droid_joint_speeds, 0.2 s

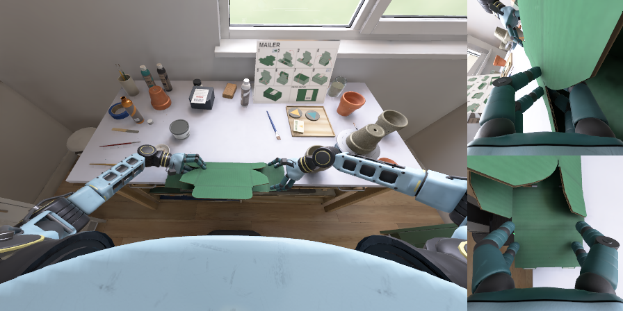R joints 47 65 -85 106 96 -41 25, 380 -172 775, 3 57 -82, 100 -2 2, 90, tips 19 -53 132, 19 54 131, -19 53 131, -19 -53 131. L joints 19 44 -45 75 126 -68 -73, 408 138 791, -6 -93 -35, -55 32 -77, 0, tips 19 1 129, 19 -12 129, -19 -8 129, -19 5 130. Torso joints 710. Base. Head 1 59. Camera 116 2 1394, 51 1 -86, 1 -100 0

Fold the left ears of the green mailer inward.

[0.00, 0.00, 0.00, 0.00, 0.00, 0.00, 0.00, 0.19, 0.000, 0.000, 0.000, 0.000, 0.000, 0.000, 0.000, 0.000, 0.000, 0.000, 0.000, 0.000, 0.02, -0.10, 0.04, -0.21, 0.23, -0.16, 0.24, 1.00, 0.000, 0.000, 0.000, 0.000, 0.000, 0.000, 0.000, 0.000, 0.000, 0.000, 0.000, 0.000, 0.000, 0.000, 0.000, 0.00, 0.00, 0.00]
